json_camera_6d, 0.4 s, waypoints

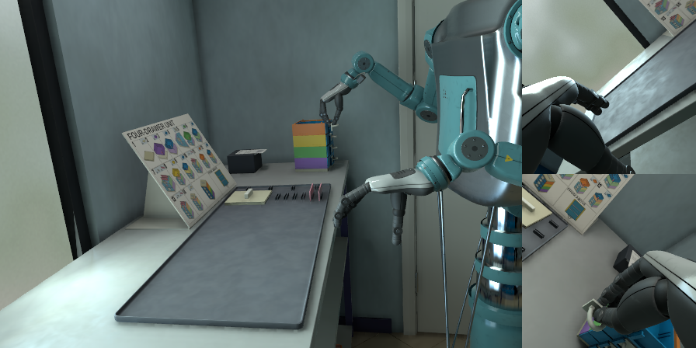R 247 -179 1471, 7 97 24, -95 0 30, 0, tips 15 41 124, 21 54 125, 5 54 125. L 198 102 787, -33 91 23, 94 33 5, 96, tips 15 12 123, 21 -106 124, 4 -106 125. Base. Camera 1184, -9 -97 -23
{"right": {"position": [0.247, -0.179, 1.471], "rotation": [-0.291, 0.252, -0.923, -0.954, -0.002, 0.301], "gripper": 0.000, "thumb": [0.015, 0.041, 0.124], "index": [0.021, 0.054, 0.125], "middle": [0.005, 0.054, 0.125]}, "left": {"position": [0.198, 0.102, 0.787], "rotation": [0.034, -0.236, 0.971, 0.942, 0.332, 0.048], "gripper": 0.096, "thumb": [0.015, 0.012, 0.123], "index": [0.021, -0.106, 0.124], "middle": [0.004, -0.106, 0.125]}, "base": [0.000, 0.000, 0.000]}

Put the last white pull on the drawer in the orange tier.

{"right": {"position": [0.256, -0.224, 1.550], "rotation": [-0.330, 0.254, -0.909, -0.941, -0.017, 0.337], "gripper": 0.000, "thumb": [0.017, 0.058, 0.117], "index": [0.020, 0.042, 0.120], "middle": [0.005, 0.047, 0.122]}, "left": {"position": [0.198, 0.102, 0.787], "rotation": [0.033, -0.236, 0.971, 0.942, 0.331, 0.048], "gripper": 0.096, "thumb": [0.015, 0.012, 0.123], "index": [0.021, -0.106, 0.124], "middle": [0.004, -0.106, 0.125]}, "base": [0.000, 0.000, 0.000]}
